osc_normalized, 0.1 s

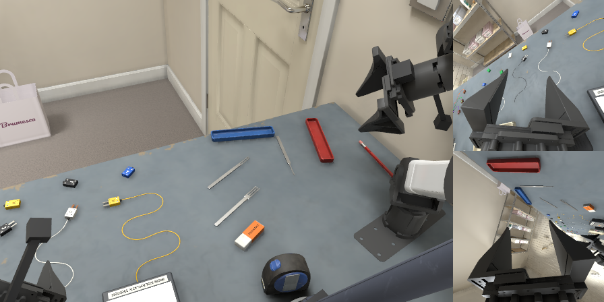R 222 -320 158, 68 43 -59, -71 57 -41, 75. L 278 299 121, 88 -12 -46, -42 -65 -64, 75. Camera -110 247 583, 60 -44 -67, -57 -82 3

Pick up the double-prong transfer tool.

[0.000, 0.000, 0.000, 0.000, 0.000, 0.000, -1.00, 0.007, -0.065, -0.001, 0.064, -0.013, -0.089, -1.00]
